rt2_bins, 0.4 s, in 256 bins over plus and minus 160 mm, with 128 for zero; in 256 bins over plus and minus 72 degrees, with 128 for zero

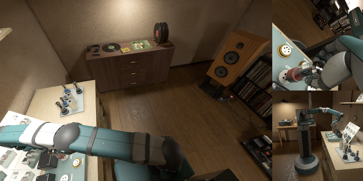R 334 494 1025, -20 5 -98, -24 -97 0, 31, tips 16 24 124, 21 70 125, 5 70 125. Base. Camera 12 143 1704, 61 -26 -75, -39 -92 0

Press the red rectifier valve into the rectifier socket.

0 128 128 112 128 128 128 211 128 128 128 128 128 128 128 128 128 128 128 128
